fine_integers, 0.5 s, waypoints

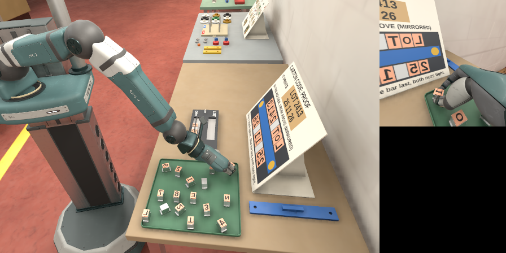R 358 667 29, -25 57 -79, 91 40 0, 6, tips 16 32 125, 16 61 126, 6 44 71. Base. Camera 885 461 671, -77 11 -63, 18 98 -5
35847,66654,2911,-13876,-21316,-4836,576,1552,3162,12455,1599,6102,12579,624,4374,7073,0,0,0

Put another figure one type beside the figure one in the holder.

35817,66531,2626,-13914,-18803,-6611,0,1590,3562,12371,1636,5733,12488,616,4355,7121,-9,1,-1
